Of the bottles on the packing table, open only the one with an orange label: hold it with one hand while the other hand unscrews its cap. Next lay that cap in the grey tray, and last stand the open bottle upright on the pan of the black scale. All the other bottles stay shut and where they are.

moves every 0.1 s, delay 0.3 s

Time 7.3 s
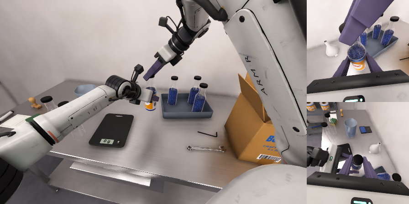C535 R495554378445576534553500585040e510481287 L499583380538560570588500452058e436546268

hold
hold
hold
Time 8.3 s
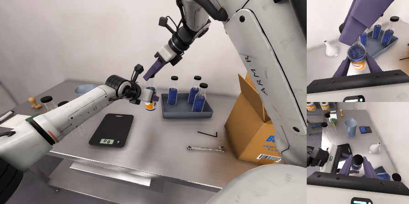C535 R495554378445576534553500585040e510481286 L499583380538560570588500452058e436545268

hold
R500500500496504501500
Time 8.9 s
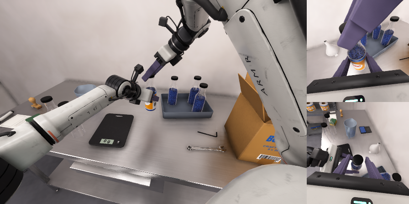C535 R495554378445576534555502584060e510481287 L499583380538560570588500452058e436545268

R502499499471542505500e497504503
R502499499473543504500e497504504
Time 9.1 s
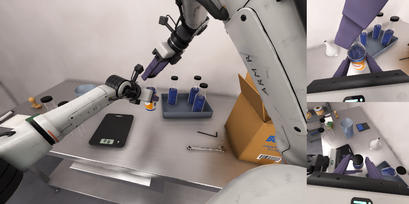C535 R496554378447578533564511576060e510480286 L499583380538560570588500452058e436545268

R501500499475544504500e499503504
R501500499476545503500e498504506
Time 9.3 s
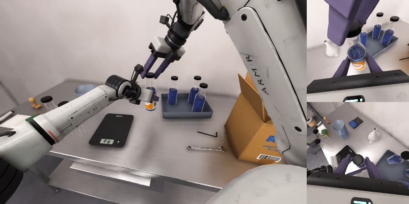C535 R496554378452582530580528553060e510481287 L499583380538560570588500452058e436546268

R502499499477546502500e498505507
R501499499479547501500e497507508 L500500500
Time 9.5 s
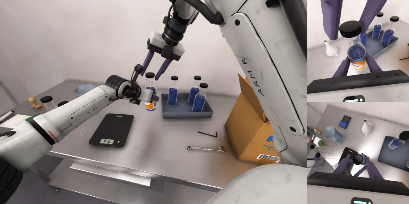C535 R496553378459588526591540508060e510482287 L499583380538560570588500452058e436545268

R501499499481547500500e496509509
R501499499482548499500e497509510
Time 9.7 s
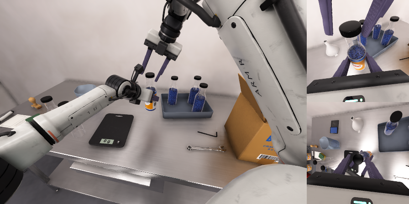C535 R496554377465591522586540470060e509483289 L499583380538560570588500452058e436545268

R501499499484548498500
R501499500486549497500
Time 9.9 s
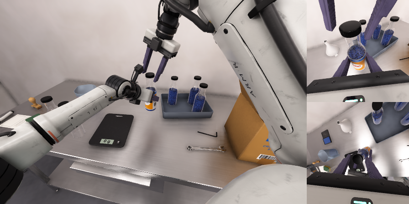C535 R497553377472594518569533435060e509484290 L499583380538560570588500452058e436545268

R500499500487549496500e494516513
R500499499489548495500
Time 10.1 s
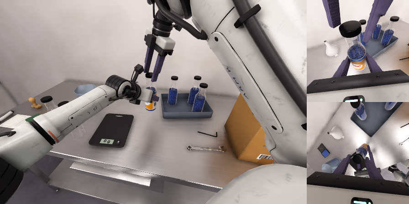C535 R497553377478597514541522411060e508486293 L499583380538560570588500452058e436545268

R501499500491547495500
R500499499493541495500e502511513
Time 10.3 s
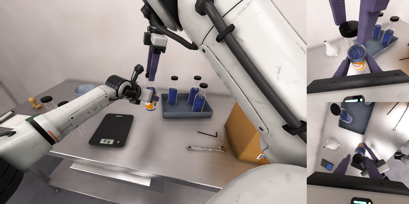C535 R497553377485598510505511401060e506490295 L499583380538560570588500452058e436545268

R500499500496531495500
R500499500498519497500
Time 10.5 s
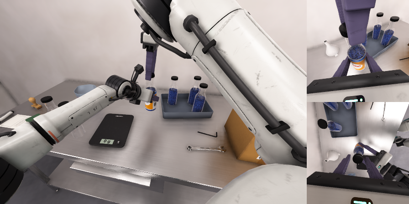C535 R497553377492600506469503405060e505493298 L499583380538560570588500452058e436546268

R500500500499508499500
hold
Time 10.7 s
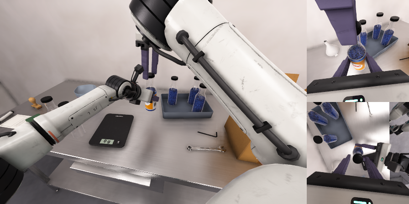C535 R497552377497600502441500419060e505496301 L499583380538560570588500452058e436546268

hold
hold
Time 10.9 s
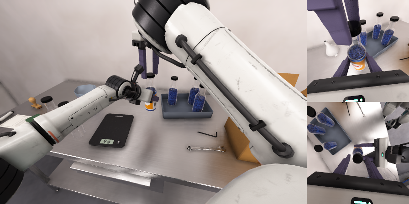C535 R497552377500600500429500430060e505498303 L499583380538560570588500452058e436546268

R500500500500500500460
R501500499500500500460
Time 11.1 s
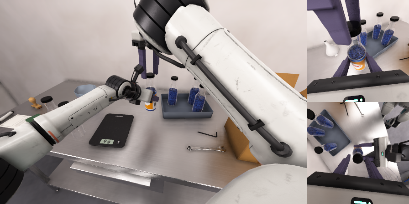C535 R497552377500600500428500431060e506498303 L499583380538560570588500452058e436546268

R501500499500500500460
hold
R500500500500500500460
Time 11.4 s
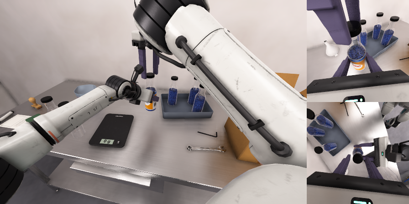C535 R497552377500600500428500431060e506498303 L499583380538560570588500452058e436546268

R500500500500500500490
R500500500500494500490
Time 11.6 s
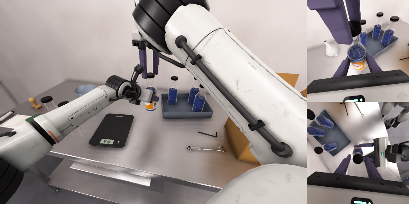C535 R498552377500600500428500431045e505498303 L499583380538560570588500452058e436546268

R500500500500479500490
R500500500500464500500
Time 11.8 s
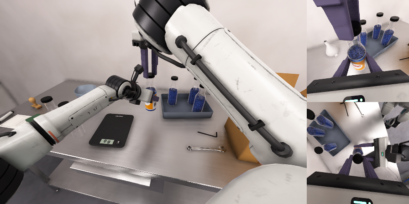C535 R498552377500600500428500431040e506498303 L499583380538560570588500452058e436546268

R500500499500453500500e506494500
R500499499500447500500
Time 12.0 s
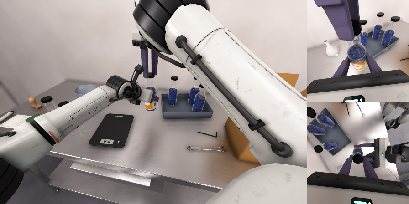C535 R498552377500600500433500426040e506498303 L499583380537560571589500454058e436545268

R500499500500445500500
R500500500500445500500
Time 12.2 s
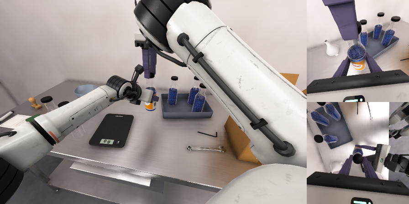C535 R498552377500600500458500409040e506497303 L499583380537560571589500453058e436545268

R500500500500445500500
R500500499500446500500
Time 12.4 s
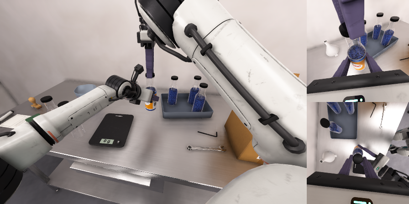C535 R498552377500600500499500400040e508495303 L499583380538560570588500452058e435545268

R499499499500446500500
R499500499500446500500e498500499
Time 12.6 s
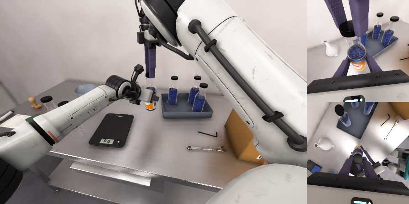C535 R498552377500600500540500408040e509495303 L499583380538560570588500452058e436545268

R500500500500446500500
R500500500500446500500e499501500
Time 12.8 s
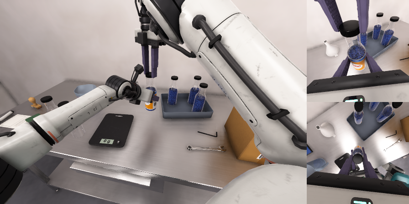C535 R498552377500600500573500432040e509494303 L499583380538560570588500452058e435546268

R500500499500446500500
R500500499500445500500
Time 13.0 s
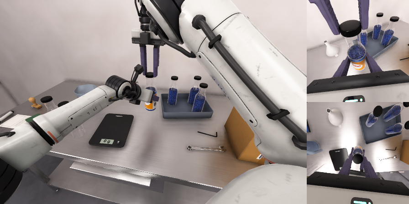C535 R498552377500600500594500467040e509494303 L499583380538560570588500452058e435546268

R500499499500445500500e500499500
R500499500500446500500
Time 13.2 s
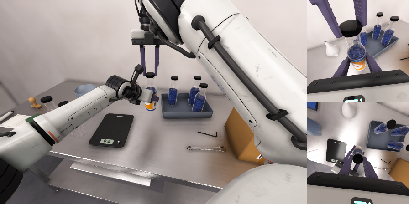C535 R498552377500600500600500508040e509494303 L499583380538560570588500452058e436545268

R500500500500446500500e499501501
R500500500500446500500
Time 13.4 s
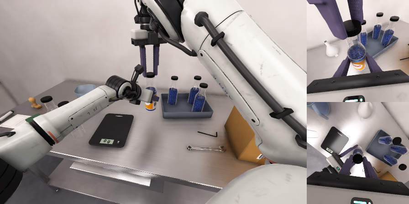C535 R498552377500600500588500548040e510493303 L499583380538560570588501452058e435546268

R500499500500446500500e500500500
R501499500500446500500
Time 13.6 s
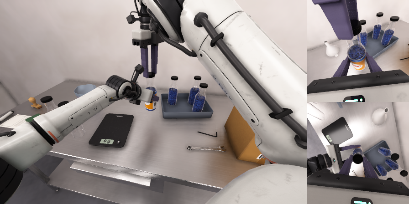C535 R497551377500600500561500579040e510494303 L499583380538560570588501452058e436545268

R501500500500446500500e499501500
R501500500500446500500
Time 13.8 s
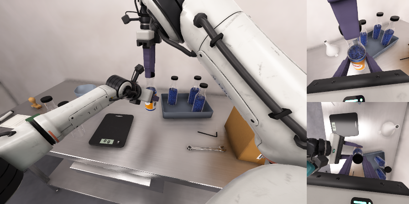C535 R497551377500600500524500597040e510494303 L499583380538560570588501452058e436545268

R500499500500445500500e500500500
R500499500500445500500
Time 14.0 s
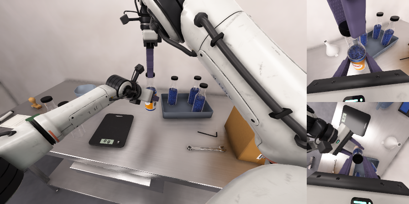C535 R498551377500600500483500599040e510494303 L499583380538561570588501452058e436545268

R500499500500446500500
R500498500500453500500
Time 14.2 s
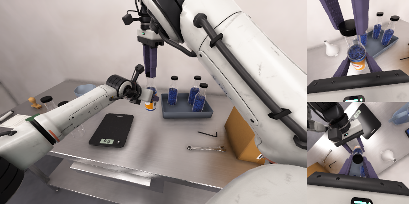C535 R498551377500600500454500589040e510494303 L499583380538561570588500452058e436545268

R501495500500467500500
R500494500500481500500
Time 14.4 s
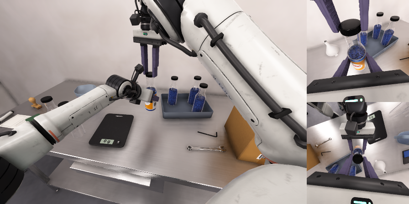C535 R498551377500600500415500553040e510494303 L499583380538561570588500452058e436545268

R500497500500492500500
R500500500500498500500
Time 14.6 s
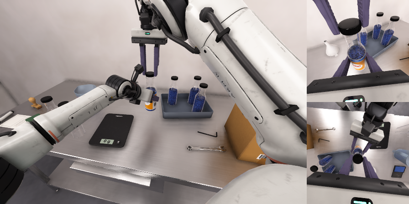C535 R498551377500600500403500523040e511493303 L499583380538561570588500452058e436545268

hold
hold
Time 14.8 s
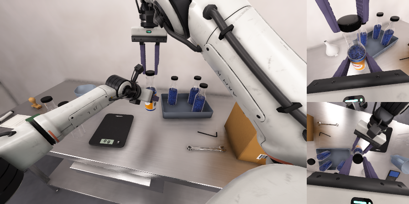C535 R498549377500600500401500512040e512492304 L499583380538560570588500452058e436545268

R500489499
R502481500
R514489506500504500500
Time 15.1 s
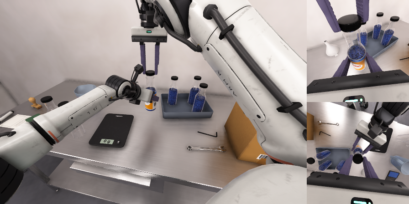C535 R498550377500600500401500512040e512492304 L499583380538560570588500452058e436545268

R526504512500508500500 L499500499
R531520515500510500500 L493501499
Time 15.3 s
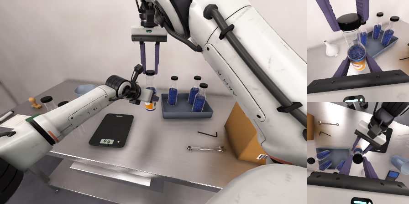C535 R498549377500600500401500512040e513492304 L499583380538560570588500452058e436545268

R532532515500510500500 L485501497500499500500
R533536515501510499500 L475502495500498500500
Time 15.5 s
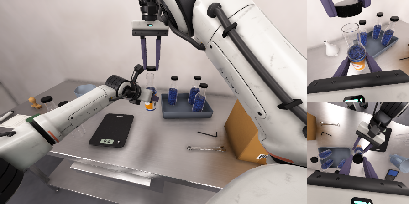C534 R500545378500600500401500514040e515492306 L499583380538560570588500452058e436546268

R533536515501510499500 L469503493500498500500e471499490
R530538514500510500500 L465504492500497500500
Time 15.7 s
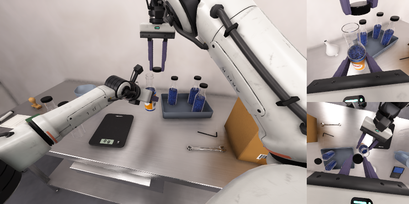C535 R507549381499600500402500522040e516492307 L498583380538560570588500452058e434546267

R527541512500509500500 L463504492500497500500
R521545509501506500500 L463505492500497500500
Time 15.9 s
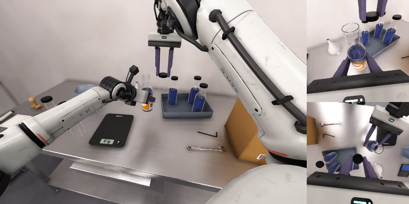C535 R513555383500600499404500527040e518494309 L494583379537560571588500453058e430546266

R514547507501504500500 L463504492500497500500
R507549504 L463504492
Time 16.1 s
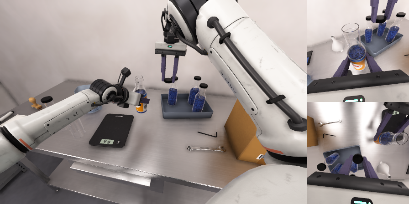C535 R522566387500600499407500536040e519496312 L485585377535560572590500456058e423546264

R503551501500501499500 L463505492500498500500
R500551500 L464506492500497500500
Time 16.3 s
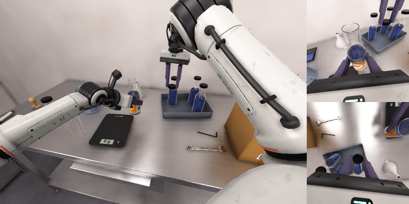C535 R527576389499600500409500541040e520499315 L477586376533560573591500458058e416547261

R499549500 L466508492500497500500
R500542500 L474513494500498500500
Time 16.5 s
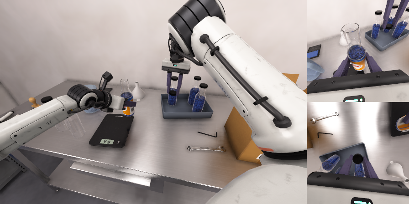C535 R529587390500600500410500543040e519504317 L468587374532560573591500459058e411548258

R500535500 L484518497
R500527500 L492517498500499500500
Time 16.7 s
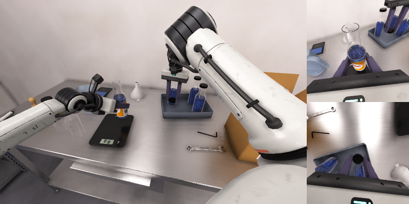C535 R529595390500600499410501543040e518509319 L462588373531560574592500461058e406549255

R499520500 L497512499
R500513500 L499506500
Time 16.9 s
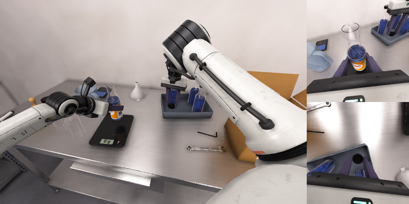C535 R529608390501600499410501543040e518513321 L454591371530560574593500463058e403550252

R500509500
R500505500 L500499500
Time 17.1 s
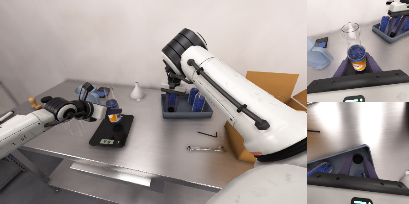C535 R529615390500600499410501543040e518517322 L452595371529560575593500464058e402553251

hold
hold
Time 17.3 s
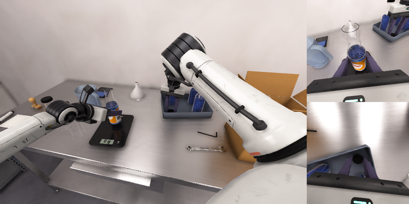C535 R528617390500600500410501543040e518519323 L452597371529560575593500464058e402554251

hold
hold
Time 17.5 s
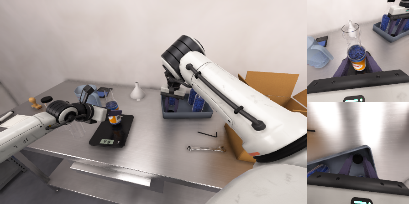C535 R528619390500600500410501543040e518519323 L452597371529560575593500464058e402554251

hold
hold
hold
R500500500500500500516 L500499500
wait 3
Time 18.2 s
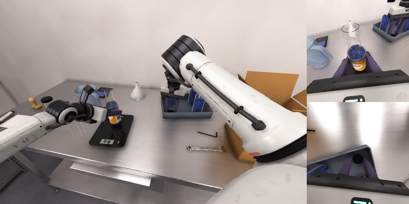C535 R528619390500600500410500543040e518519323 L452597371529560575593500464058e402554251

hold
hold
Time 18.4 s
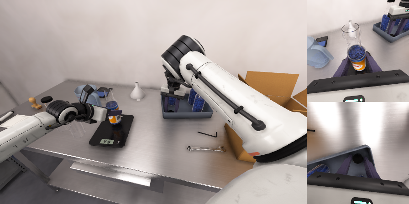C535 R528619390500600500410500543048e518519323 L452597371529560575593500464058e402554251

R500496499
R500488498
R500478498 L500501499
R501469496 L500506499
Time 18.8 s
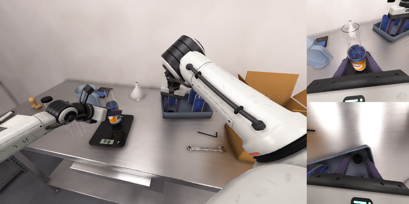C535 R528619390500600500410500543056e518519323 L452597371529560575593500464058e403553251

R501462495 L500509500
R500456495 L500507500
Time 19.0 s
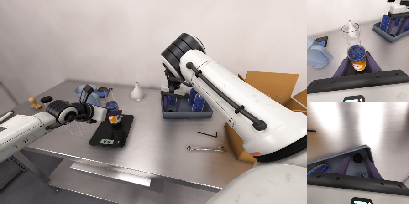C535 R528617390500600500410500543056e517518322 L452597371529560575593500464058e403553251

R500453495 L500505500
R500453494500500500500 L500505499
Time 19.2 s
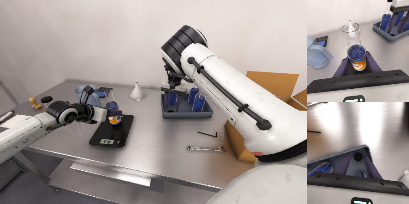C535 R529610389500600500410500543056e517513321 L452598371529560575593500464058e403554251

R500456494
R501460495 L500501500
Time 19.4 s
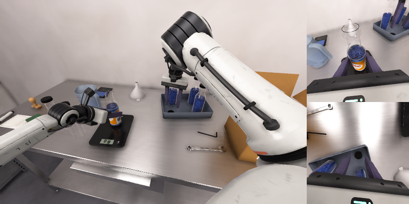C535 R529600388500600500410500543056e517508318 L452600371529560575593500464058e403555251

R500468497
R500477498
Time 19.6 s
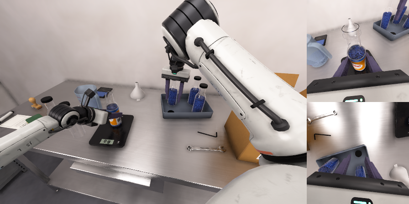C535 R528590387500600500410500543056e517502315 L452601371529560575593500464058e403556251

R500487499
R500494500
